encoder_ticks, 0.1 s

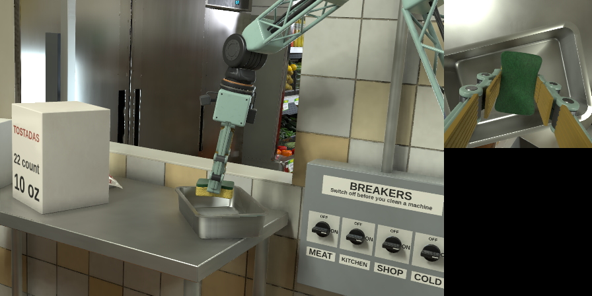R joints 16 24 99 7 50 -44, 780 -178 1334, 15 6 -99, 41 -91 1, 53. Torso joints 284. Camera 59 1117 1709, 47 -86 -19, -87 -49 6
2226,2325,3170,2129,2616,1542,53,284

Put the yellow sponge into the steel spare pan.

2230,2343,3204,2130,2577,1516,51,284
